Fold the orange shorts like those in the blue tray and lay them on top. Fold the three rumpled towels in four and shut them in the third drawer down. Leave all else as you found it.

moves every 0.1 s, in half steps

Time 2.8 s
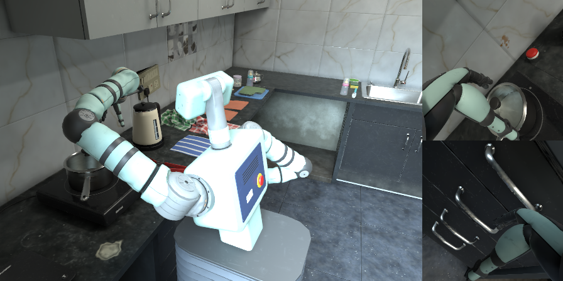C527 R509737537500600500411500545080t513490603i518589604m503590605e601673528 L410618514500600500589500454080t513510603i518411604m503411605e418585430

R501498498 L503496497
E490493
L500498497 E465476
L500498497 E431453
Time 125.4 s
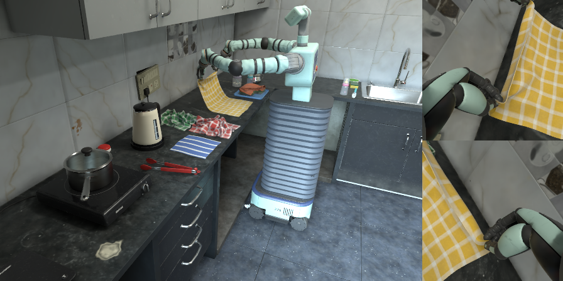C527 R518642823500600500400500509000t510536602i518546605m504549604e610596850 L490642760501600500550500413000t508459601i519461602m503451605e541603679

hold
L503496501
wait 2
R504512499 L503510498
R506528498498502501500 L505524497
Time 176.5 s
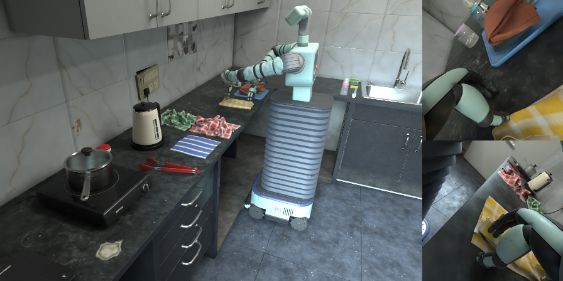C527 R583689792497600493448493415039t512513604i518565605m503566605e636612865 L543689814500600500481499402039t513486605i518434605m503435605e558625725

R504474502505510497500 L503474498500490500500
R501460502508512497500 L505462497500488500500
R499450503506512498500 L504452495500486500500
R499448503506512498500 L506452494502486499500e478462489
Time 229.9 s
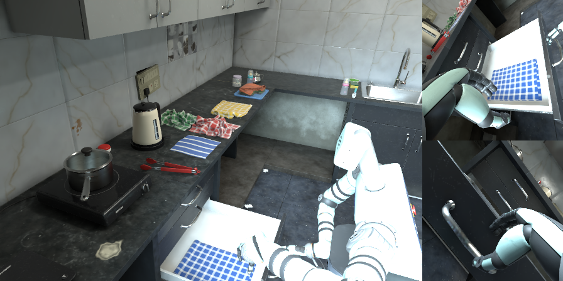C527 R588775499454587520415451519053t513506604i517572605m504572605e652738555 L534713435500600500528500404043t513489605i518433605m503433605e579649354

R510458528499486478500
R510458533498486481500t500502500i500499500m500499500e490458557
R511456539496488482500t500501500m500499500e490452561
R509456544496488482500t500501500i500498500m500498500e493444564
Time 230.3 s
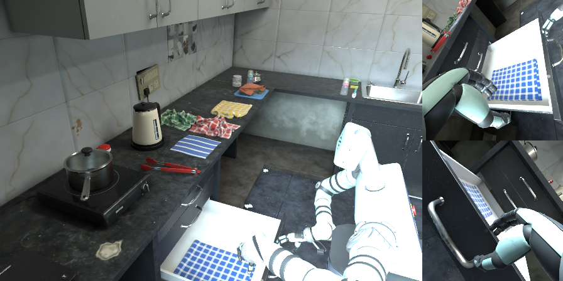C527 R591767507466593514407465510051t513507604i517572605m504571605e651729567 L534713435500600500528500404043t513489605i518433605m503433605e579649354

R508456547499486483500e496436565
R506456550499486483500t500501500i500498500e495426563
R504458549498488481500t500505500i500498500m500499500e494420562
R501460548496488482500t500502500e496416556
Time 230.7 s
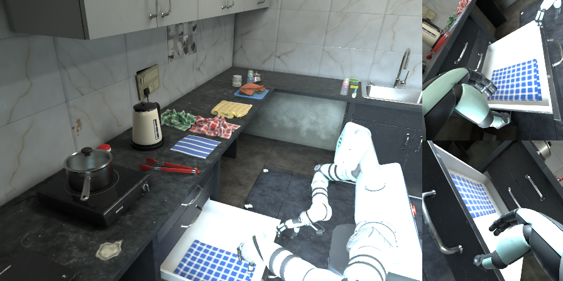C527 R592758517478597509402478501047t513510604i517570605m504570605e651713581 L534713435500600500528500404043t513489605i518433605m503433605e579649354

R499464546498488486500
R495468544497488488500t500501500
R491468543497490488500t500499500m500499500
R487470545497490488500t500500501m499500500
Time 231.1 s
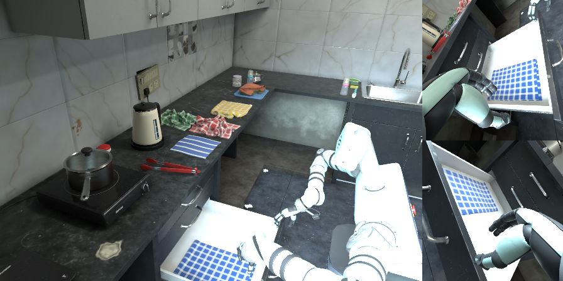C527 R591751527487599506401488492046t513510604i517569605m504570605e653696591 L534713435500600500528500404043t513489605i518433605m503433605e579649354

R482470547496490491500t500500501m500499500
R477472547496490491500t500501500
R473474549498490490500t500505499i500497500m500498500
R472474550498488490500t500500499i500498500
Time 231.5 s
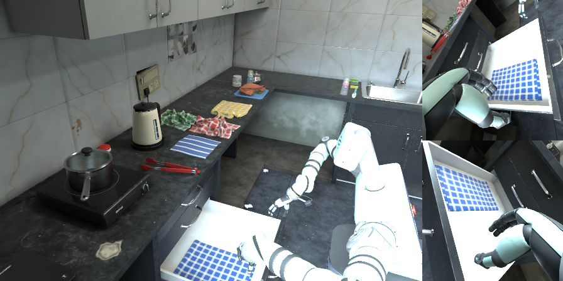C527 R586746538495600503401495484043t513512605i517568605m504568605e656680595 L534713435500600500528500404043t513489605i518433605m503433605e579649354

R469476549495488489500t500502500i500497500m500498500
R467478545496490491500t500498500i501500500m500499500
R479486527t500499500
R495494509i500501500
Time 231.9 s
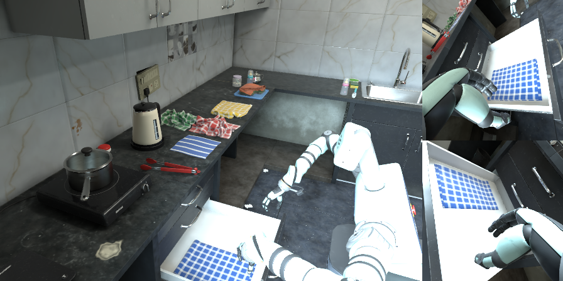C527 R581743546500600500402500478043t513511604i518567605m503567605e657672596 L534713435500600500528500404043t513489605i518433605m503433605e579649354

hold
R502496499500500500500
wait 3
R502498499
hold
R501498497
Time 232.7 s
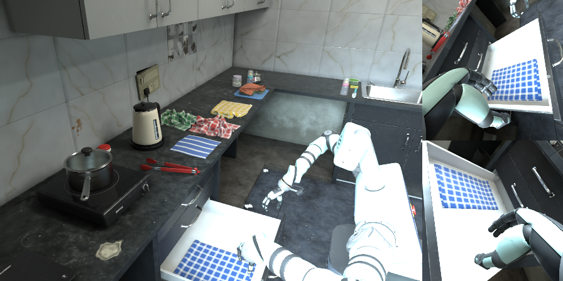C527 R581742546500600500402500478043t513511604i517567605m503567605e657672596 L534713435500600500528500404043t513489605i518433605m503433605e579649354

hold
hold
hold
R503494501 L502494499
R503486501e498490496 L504484498e496500500
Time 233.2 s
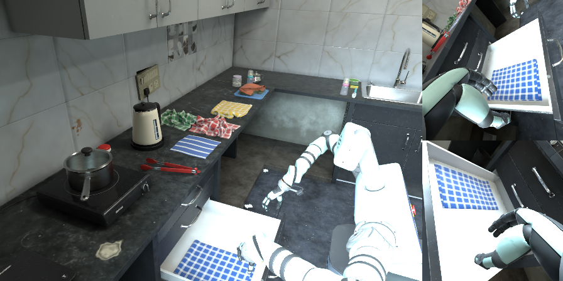C527 R581742545500600500402500478043t513511604i517567605m503567605e657672596 L534713435500600500528500404043t513489605i518433605m503433605e579649354

R502474499e502484495 L504474498501500502500e497494497
R504464498501500502500e505478491 L504466498e496492495
R504460498e507472490 L504460498e496492495
R502454499e508468488 L504452498e498488495
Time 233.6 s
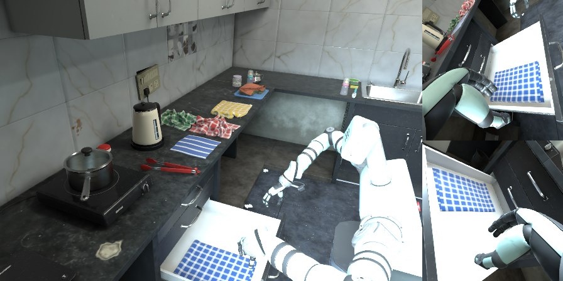C527 R581735545499600500402499478043t513511604i517567605m503567605e659666594 L534706435499600500528500404043t513489605i518433605m503433605e580645353

R502448499e508462488 L502446499e498486495
R502446499e508460488 L502446499501500502500e498486496
R502454499e505464487 L502456499e499486498
R503456501e505462487 L502456499e498484501
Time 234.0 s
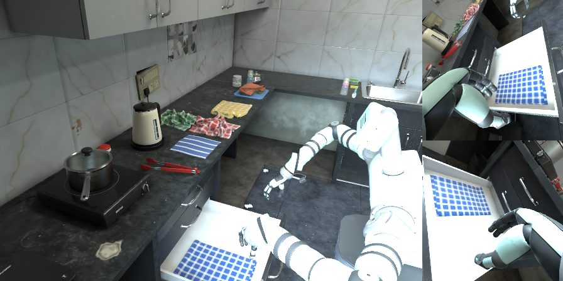C527 R581724545499600500402499478043t513511604i517567605m503567605e661657592 L534695435499600501528501404043t513489605i518433605m503433605e580640352

R502458499501500502500e505462487 L502456499e499482503
R502458499e503462488 L502456499e499482503
R503462501e503466488 L502462499e500484504
R500462500e503466488 L502462499e500482504
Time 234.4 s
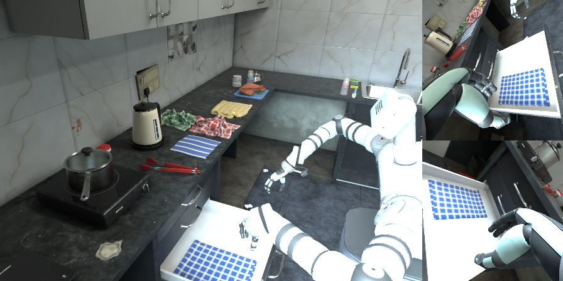C527 R581715545498600501402499478043t513511604i517567605m503567605e663648589 L534686434499600501528501404043t513489605i518433605m503433605e581635352

R502456499e503462488 L502456499e500476504
R502462499e503464488 L503462501e501476506
R502462499e501464487 L503462501e501476506
R503460501e503464488 L502460499e501476506
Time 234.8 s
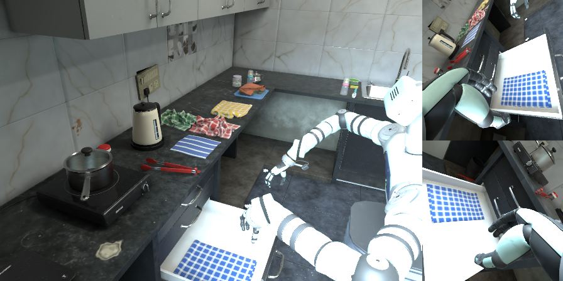C527 R580706545498600500402499478043t513511604i517567605m503567605e664639586 L534677435499600501528501404043t513489605i518433605m503433605e582628352

R503458501e503464488 L502458499e501476506
R502460499e501464488 L503458501e501474508
R502460499e501464488 L502458499e501472508
R503460501e501466488 L502462499e501474508
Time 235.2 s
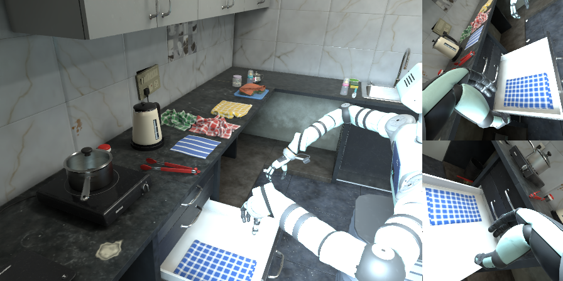C527 R581698545498600500402499478043t513511604i517567605m503567605e665631584 L534669434499600501528501404043t513489605i518433605m503433605e583622353

R502460499e501466488 L503462501e501474508
R502460499499500498500e501466488 L502460499e501472508
R502460499e501466488 L502460499e501472508
R502460499e501466488 L502460499499500498500e501470508
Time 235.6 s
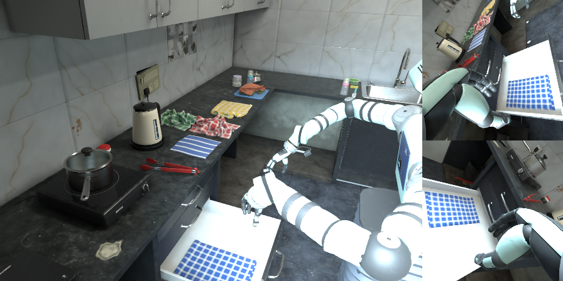C527 R580689545499600500402499478043t513511604i517567605m503567605e666623582 L534660434499600501528501404043t513489605i518433605m503433605e584615354

R503460501e502464490 L503458501e500470509
R503464501e502468490 L503462501e501472508
R502464499e501470488 L502464499e501472508
R502462499e501468488 L502462499e501470508
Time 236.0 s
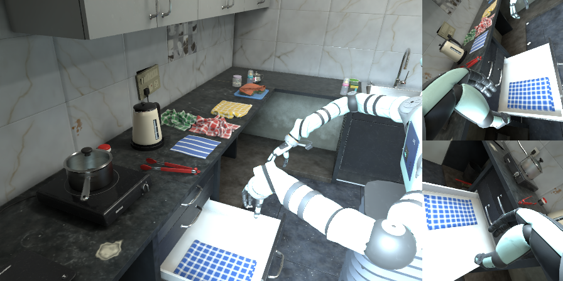C527 R580681545499600500402499478043t513511604i517567605m503567605e667615580 L534652434500600500528500404043t513489605i518433605m503433605e585608355

R504466498e501470488 L503466501e501474508
R502474499500500500500e500478489 L503474501e501480508
R503484501e499490492 L503482501
Re500502496 L500492500
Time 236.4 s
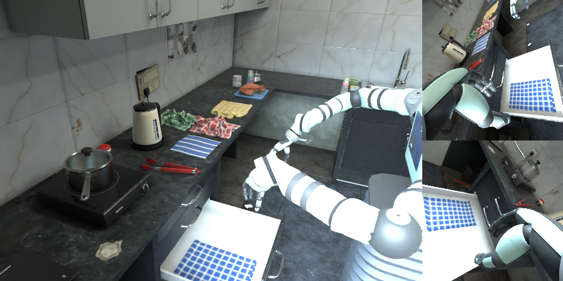C527 R581676545500600500402500478043t513511604i517567605m503567605e668610578 L534647435500600500528500404043t513489605i518433605m503433605e586603356

hold
L502496499498500501500
hold
L504492500500500500500
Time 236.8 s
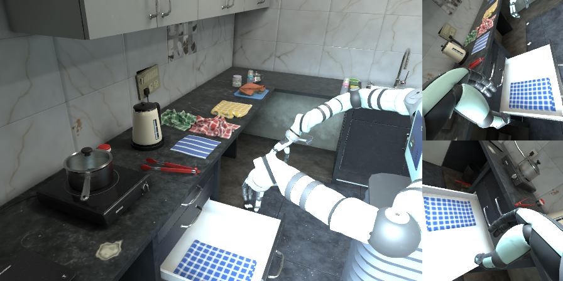C527 R581677545500600500402500478043t513511604i517567605m503567605e668610578 L533648435500600500528500404043t513489605i518433605m503433605e586603356

R502494499
B501497500
L502496499 B502491500
L502496504 B504483500
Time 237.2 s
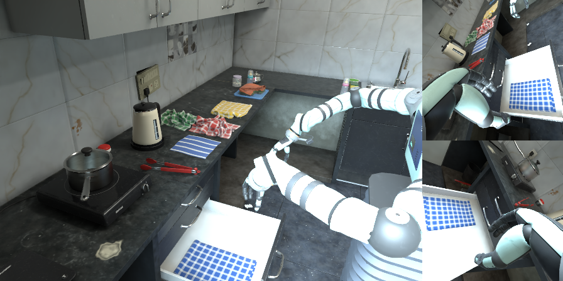C527 R581676546500600500402500478043t513511604i517567605m503567605e669610580 L534647435500600500528500404043t513489605i518433605m503433605e586603358

B506476499
B507469499
B509462499
B511455499
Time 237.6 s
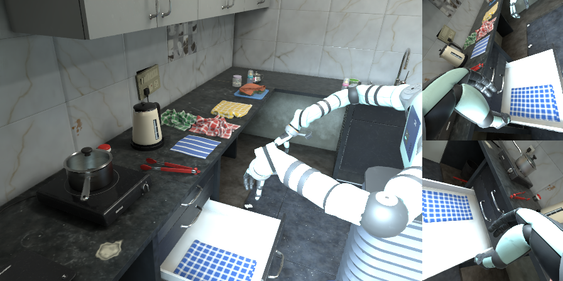C527 R583676558500600500402500479043t513511604i517567605m503567605e672610593 L536647448500600500528500404043t513489605i518433605m503433605e588603372

B512451499
B512446499
B513441499
B515438499
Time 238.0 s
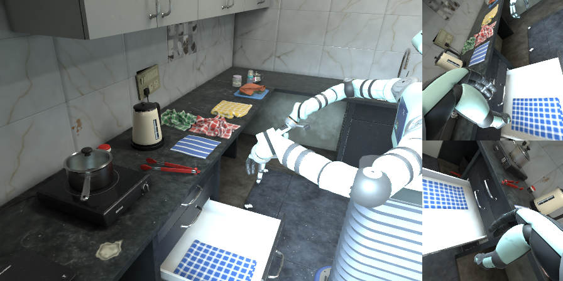C527 R589676585500600500402500479043t513511604i517567605m503567605e677610617 L541647475500600500527500404043t513489605i518433605m503433605e593603397

B516435499
B516433498
B516432498
B516433499
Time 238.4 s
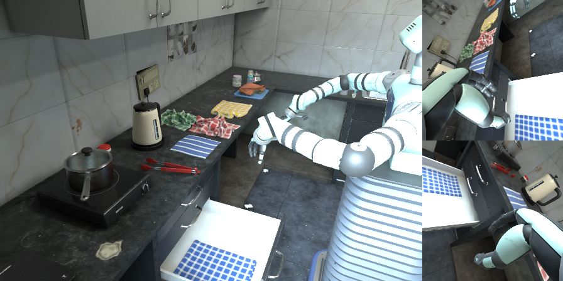C527 R595676616500600500402500479043t513511604i517567605m503567605e684610647 L547647506500600500527500404043t513489605i518433605m503433605e599603427

B516434499
B515435499
B514438499
B514442498
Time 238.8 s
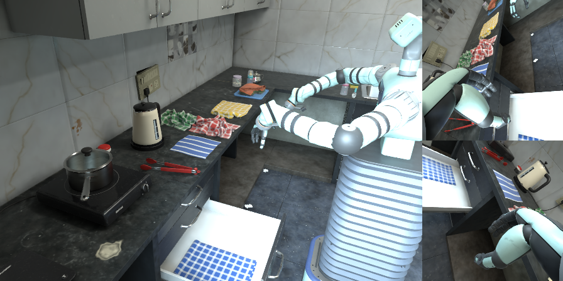C527 R602676646499600500402499480043t513511604i517567605m503567605e690610677 L554647536500600500527500404043t513489605i518433605m503433605e605603456

B513445498
B512450499
B511455500
B509462499
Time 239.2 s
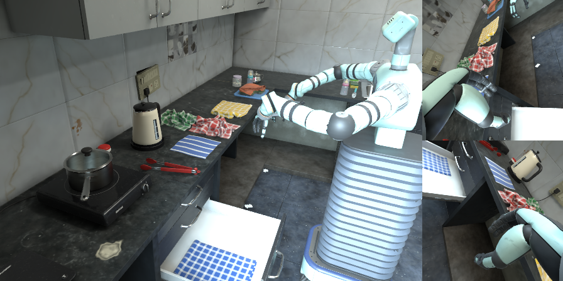C527 R607676669499600500402499480043t513511604i517567605m503567605e695610699 L559647559500600499526499403043t513489605i518433605m503433605e609603479

B507468499
B506475500
B504483500
B502491500
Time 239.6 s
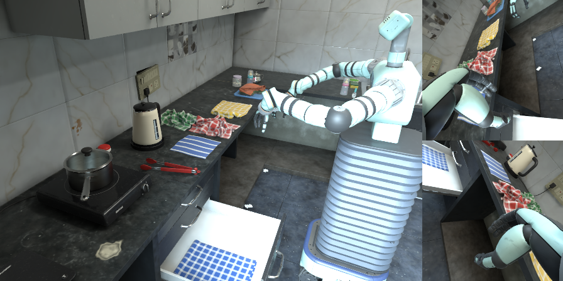C527 R610676681499600500402499480043t513511604i517567605m503567605e698610711 L561647571500600499526499403043t513489605i518433605m503433605e612602491

B502496500
B505496500
B510493500
B516488500
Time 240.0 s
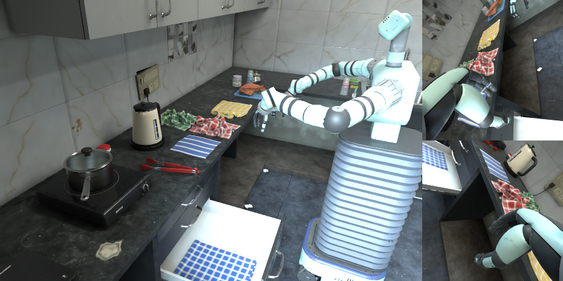C527 R609676682499600501402499480043t513511604i517567605m503567605e697610714 L560647572500600500526500403043t513489605i518433605m503433605e610603495

B522483499
B528478499
B533474500
B538471500
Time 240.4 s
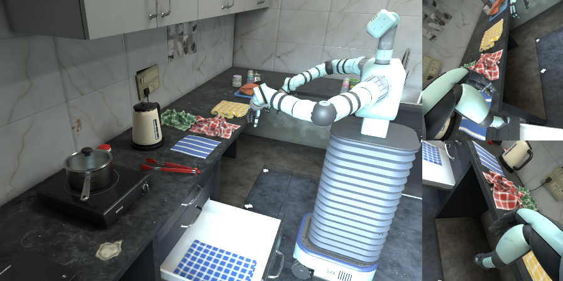C527 R602676698500600500402500480043t513511604i517567605m503567605e690610728 L553647588500600500526500403043t513489605i518433605m503433605e603603509

B542467499
B546464499
B549462500
B551460500
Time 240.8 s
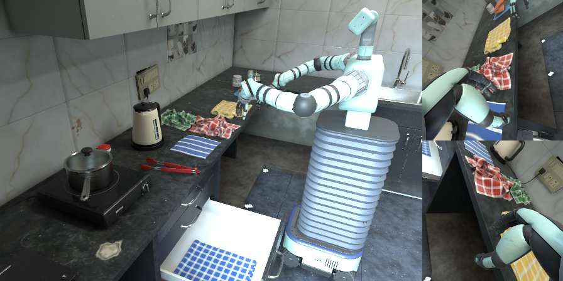C527 R591676720499600500402500480043t513511604i517567605m503567605e679610751 L541647611500600500526500403043t513489605i518433605m503433605e592603532

B553459499
B555458499
B555457499
B554457499
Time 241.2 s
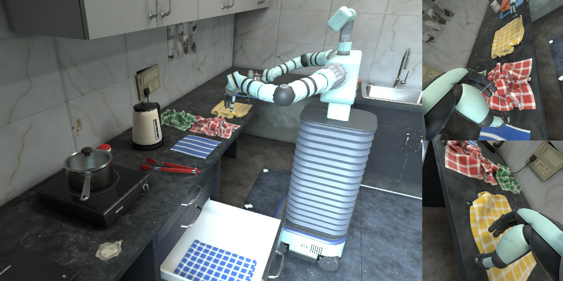C527 R577676748500600500402500481043t513511604i517567605m503567605e666610779 L528647639500600500525500403043t513489605i518433605m503433605e578603559

B553458499
B552460500
B550462500
B546464499
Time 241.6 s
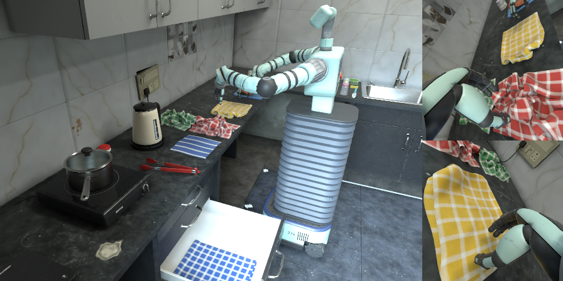C527 R565676775500600500402499481043t513511604i517567605m503567605e653610805 L515647666500600500525500403043t513489605i518433605m503433605e565602586

B543467499
B539470500
B534473500
B528478499
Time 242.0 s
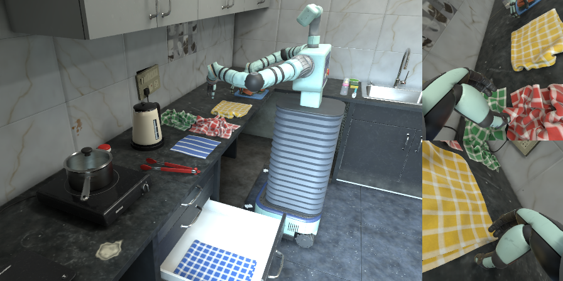C527 R555677795500600500402500481043t513511604i517567605m503567605e644610825 L505647686500600499525500403043t513489605i518433605m503433605e555602606

B523482499
B518486500
B512491500
hold
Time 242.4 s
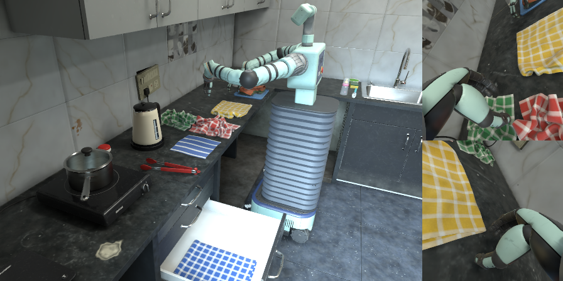C527 R551677805500600500402500481043t513511604i517567605m503567605e640610835 L500647696500600499525499403043t513489605i518433605m503433605e550602615

hold
hold
hold
hold
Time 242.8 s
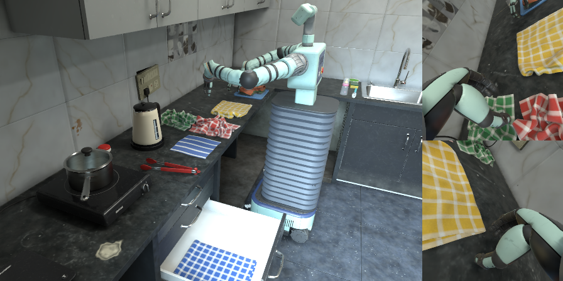C527 R551676804499600500402499481043t513511604i517567605m503567605e639610835 L501647695500600500525500403043t513489605i518433605m503433605e550602616

hold
hold
hold
hold
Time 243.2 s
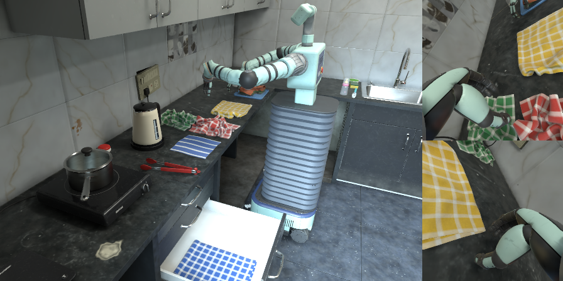C527 R550676805500600500402500481043t513511604i517567605m503567605e639610835 L500647696500600500525500403043t513489605i518433605m503433605e550603616

hold
R511490473500488500500 L513506542500508500500
R522486448500474500500 L526518587500518500500
R523486441500470500500 L529522599500520500500
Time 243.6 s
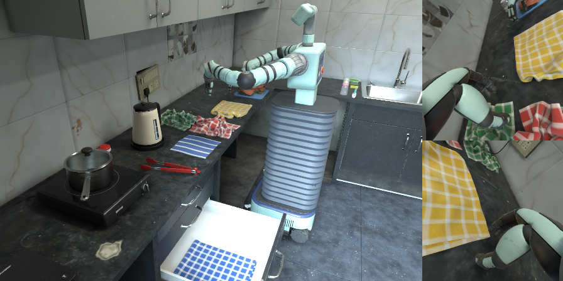C527 R553675799500600500404500472043t513511604i517567605m503567605e639610835 L503649705500600500518500402043t513489605i518433605m503433605e547606622

R523486441500470500500 L528522595500520500500
R523488441500470500500 L527522589501520502500
R520490440499470498500 L526522583501520502500
R520490440499470498500 L526522578501520502500
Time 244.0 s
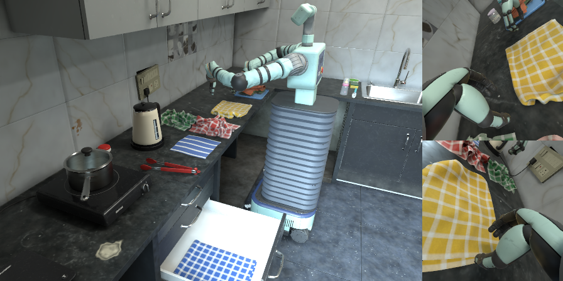C527 R557673785500600501413500451043t513511604i517567605m503567605e637609834 L509655725500600499503499400043t513489605i518433605m503433605e542612637

R517492443500472500500 L524526573500520500500
R515496444498472501500 L522528569502520499500
R515496447497470499500 L520526566503520501500
R512496446499470498500 L518526558501520502500
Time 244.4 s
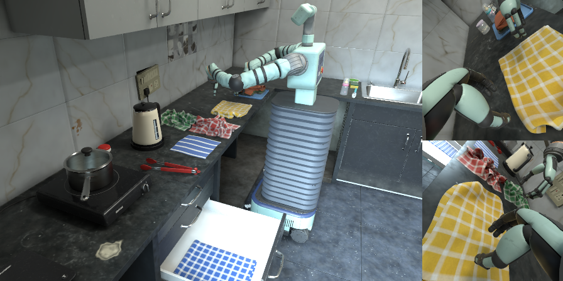C527 R560672773500600500426500432043t513511604i517567605m503567605e633610832 L514662741501600500487500401043t513489605i518433605m503433605e540618653

R510498447500472500500 L518530551501520502500
R511502444500476500500 L516530548501516502500
R509506440500480500500 L516532548501514502500
R507514439500482500500 L515536546501512502500
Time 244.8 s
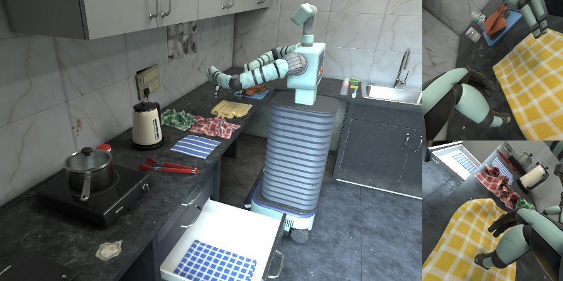C527 R561673761500600500441500420043t513511604i517567605m503567605e626612828 L517670752500600500473500404043t513489605i518433605m503433605e542622666

R505522440500482500500 L513538542500512500500
R504528443500482500500 L512536539500512500500
R505530449500482500500 L510536535501512502500
R504530461500482500500 L508536523501512502500
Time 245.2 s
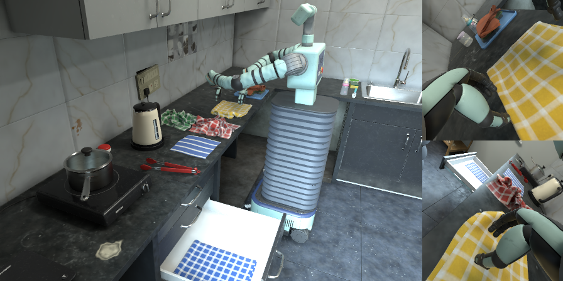C527 R562680748500600500453501412043t513511604i517567605m503567605e619618821 L519679762501600500464500407043t513489605i518433605m503433605e546625680

R503528474498484501500 L507532514501510502500
R502526486 L505528506501506502500
R502524495500498500500 L504526500
R501524497 L504524498
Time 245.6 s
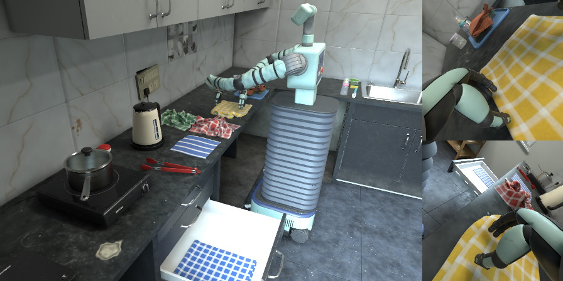C527 R562687745500600500459500409043t513511604i517567605m503567605e617622817 L520686764500600500459500409043t513489605i518433605m503433605e550627686

R501524497 L501520497
R502512499501500502500 L503510496
L503502496
R502498499
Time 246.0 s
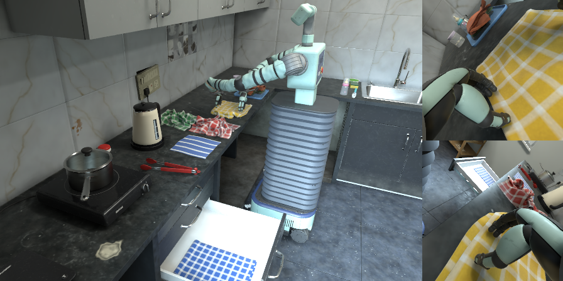C527 R562690745500600500460500409043t513511604i517567605m503567605e618624816 L520690763500600500459500409043t513489605i518433605m503433605e551628687

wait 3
L501494497
hold
hold
L503496496
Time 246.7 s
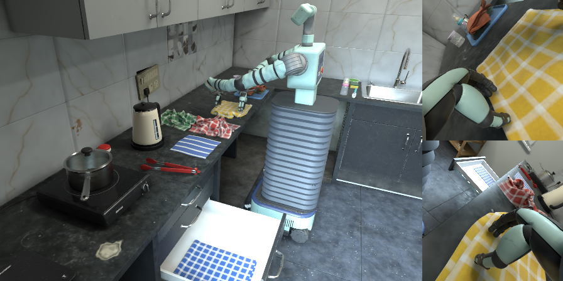C527 R562690745500600500459500409043t513511604i517567605m503567605e618624816 L520690763500600500459500409043t513489605i518433605m503433605e551628687

hold
hold
R502502499 L504502498
R502508499 L504512498
